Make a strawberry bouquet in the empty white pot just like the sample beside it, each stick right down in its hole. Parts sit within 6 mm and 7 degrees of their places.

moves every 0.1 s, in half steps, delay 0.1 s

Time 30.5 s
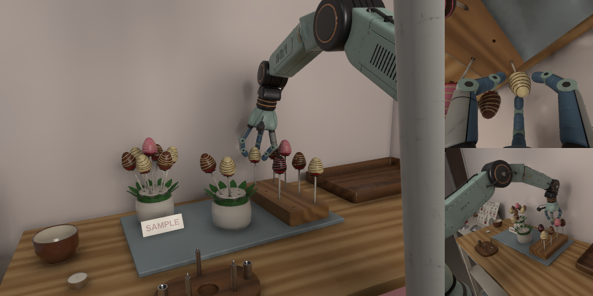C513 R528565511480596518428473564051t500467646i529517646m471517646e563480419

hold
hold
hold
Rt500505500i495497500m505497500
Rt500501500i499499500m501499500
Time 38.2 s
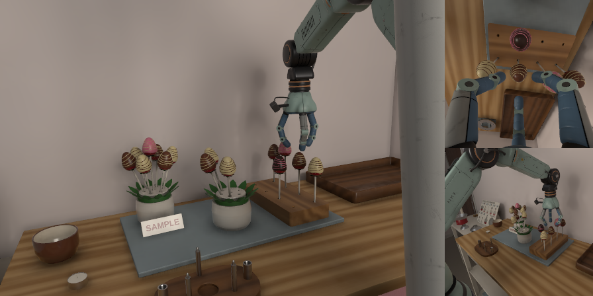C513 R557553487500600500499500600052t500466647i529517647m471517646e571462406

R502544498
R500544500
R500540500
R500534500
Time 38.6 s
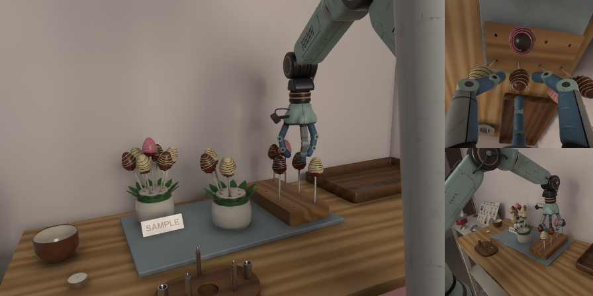C513 R557562487500600500499500600052t500466647i529517647m471517646e571464409

R500520500
hold
hold
Rt500506500i494496500m505497500
Rt500502499i498498499m501499500
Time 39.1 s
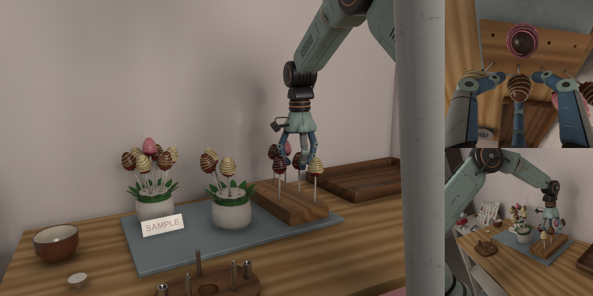C513 R557567487500600500499500600052t500466647i529517647m471517646e571466410

Rt500505499i493496498m506497499
Rt500505500i495497500m504498500
Rt500504501i497498501
Rt500504501i497498501m503498501
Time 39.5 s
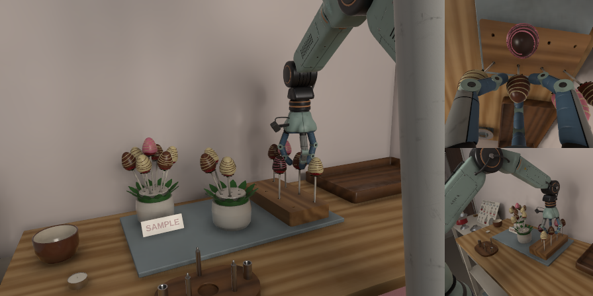C513 R557567487500600500499500600040t500472646i523513646m475514646e571466410

Rt500502499i497499499m503498499
Rt500504498i494497497m506496498
R500498500
R500478500m505497498
R500452498500500502500
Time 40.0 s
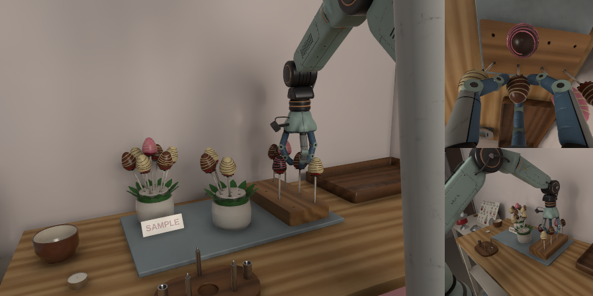C513 R557566487500600500499500600037t500473647i521513646m476513647e571465410

R497428490502502504500i496497498
R491416475504506506500
R481422449504508508500t500503499i497498499m504498499
R470436428505510510500i496498499
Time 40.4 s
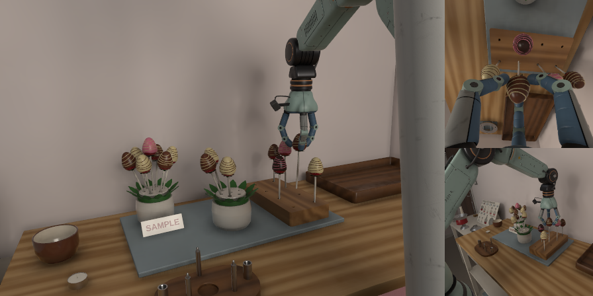C513 R555550483497600502502498600037t500473647i522512646m477513646e572459403

R461444420505512512500m504498498
R455450419505512512500t500504498i495498498m505497498
R444456425505512512500
R434464430505512512500
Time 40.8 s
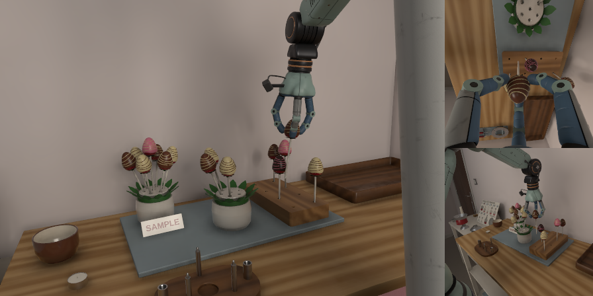C513 R546538466489599508512493599037t500473646i522513646m477514646e574445385

R424472435503512514500i495497498
R419484443503512514500
R424516462505512512500
R437544480505510512500
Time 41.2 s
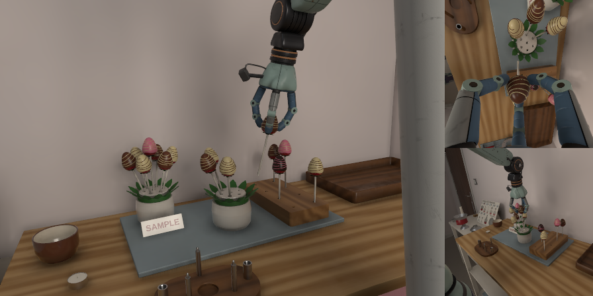C513 R529534453480597514522490597037t500473646i522512646m477514646e574440372

R458552496503508510500
R480544505504506508500
R494524506
hold
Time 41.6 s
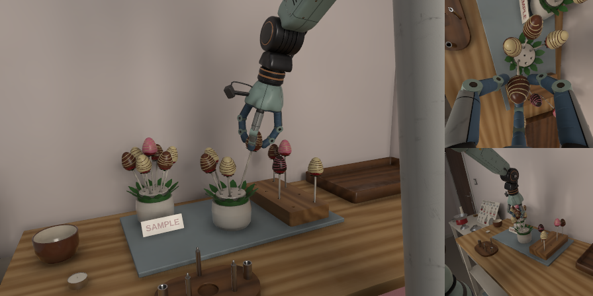C513 R521544452475595518528489595037t500473646i522512646m477514646e571441373

hold
R498508500504502496500
R494516502506504492500
R492518502
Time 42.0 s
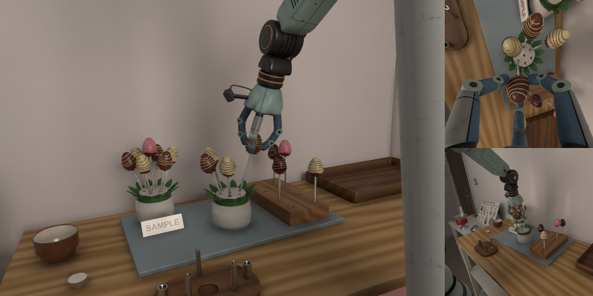C513 R520545452477595520529487595037t500473646i522512646m477514646e571441374

R494520504
R494524506
R492528506
R492530506
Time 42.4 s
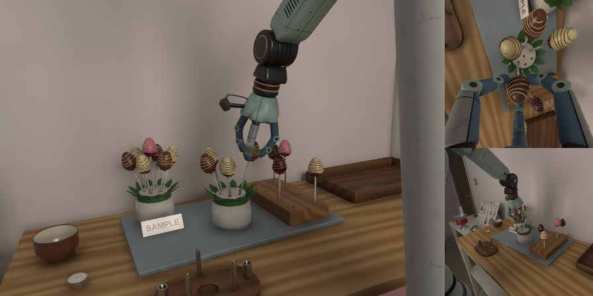C513 R519550453479595521529485595037t500473646i522512646m477514646e569442376

R492532506
R492526506
R494520504
R496510502502500500500
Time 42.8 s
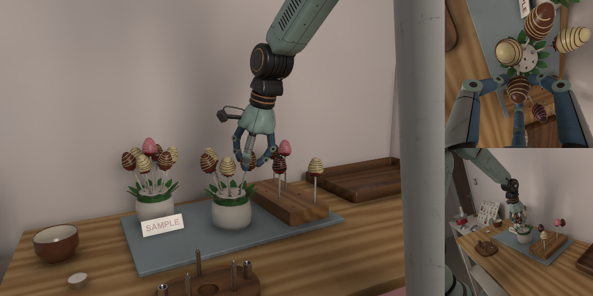C513 R517556455479595521529486595037t500473646i522512646m477514646e566445380

hold
R500502500
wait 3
Rt500502500i496498499m504497499
R500500500t500501500i499499500m501499500
Rt500499500i501501500m499501500
R502496500t500497500i503502500m497502500
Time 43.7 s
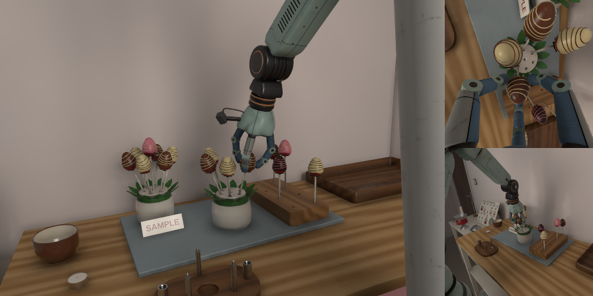C513 R517557455479595522529485594038t500473646i522512646m476513646e566445381

R506478494t500495500i504503500m496503500
R510458493i504502500
R516438499500502496500i504502500m497501500
R523430513500502492500t500499500i503502500m498501500
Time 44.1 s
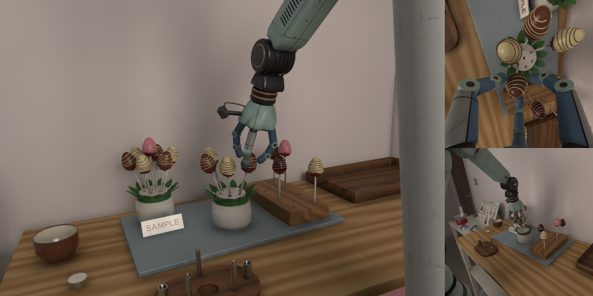C513 R518552454479595522529485594047t500468646i526515646m473516646e568443378

R527448548501502490500t500499500
R529474580499504488500i502501500
R531490594501504488500
R531494596501504490500
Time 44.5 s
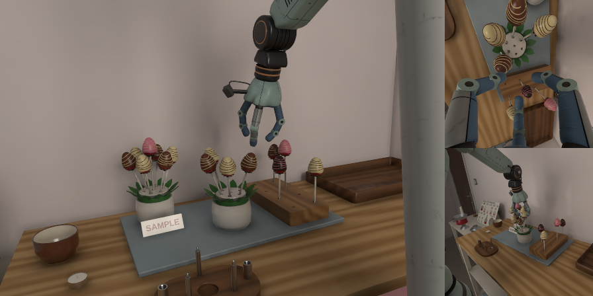C513 R524541463486596522530483594051t500467646i529517646m471517647e569444379

R531498594503504490500
R531504596503504490500
R531508594503504490500
R531514594503504488500
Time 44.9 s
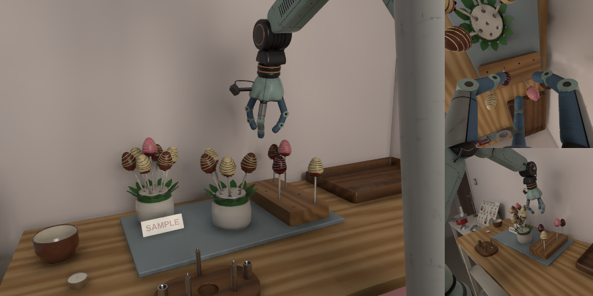C513 R531540484494597523531480593052t500467646i530517646m471517647e566452393

R531518594503504488500
R527522590503504490500
R525534582503504490500
R522544567503502490500
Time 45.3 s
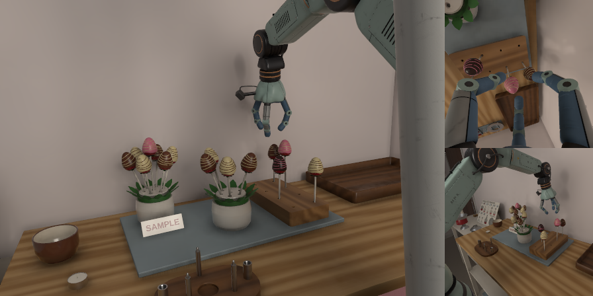C513 R538544505502597523532477592052t500467646i530517646m471517647e563467409

R513544545502502492500
R507536522
R502520508502500498500
R500506502
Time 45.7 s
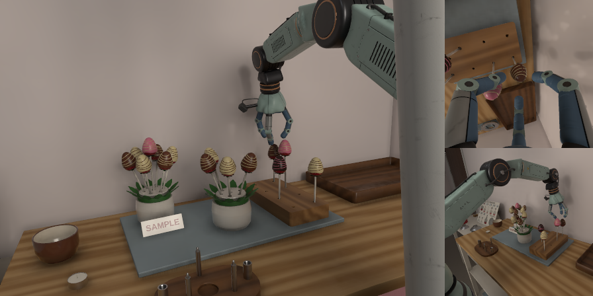C513 R542553515508597523532475591052t500467646i530517646m471517647e562479418

hold
hold
R502518500
R504536502
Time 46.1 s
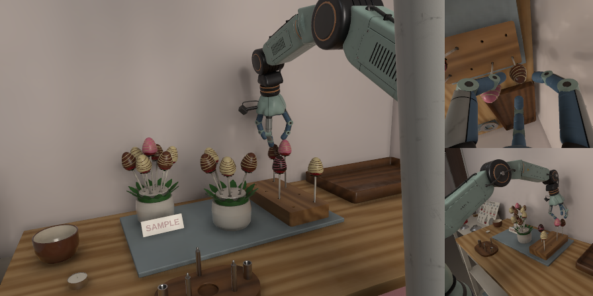C513 R542554515508597524532474591052t500467646i530517646m471517647e561479418

R504544506500502500500
R504540508
R503536510
R502530508
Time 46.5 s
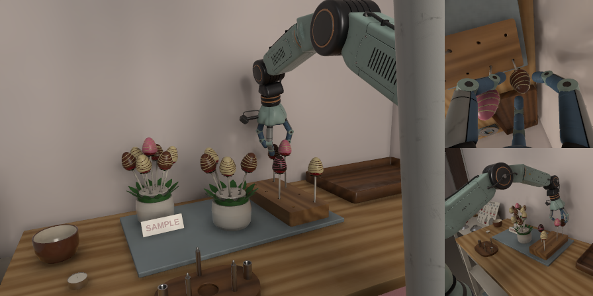C513 R543562517509597524533475591052t500467646i530517646m471517647e561483420

R502518504
hold
hold
R500500500
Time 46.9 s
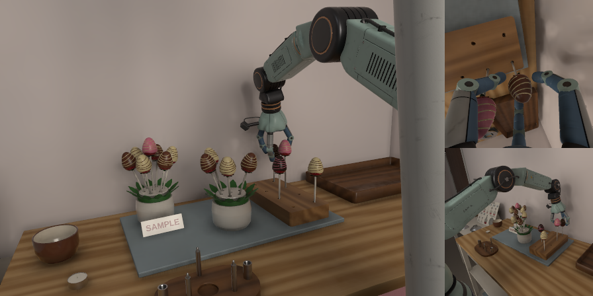C513 R543567518509597524533474591052t500467646i530517646m471517647e561485421

Rt500505500i495497500m505497500
Rt500511500i490494500m510494500
Rt500501500i499499500m502499500
Rt500504499i494497498m506496498
Ri497499499m503498499
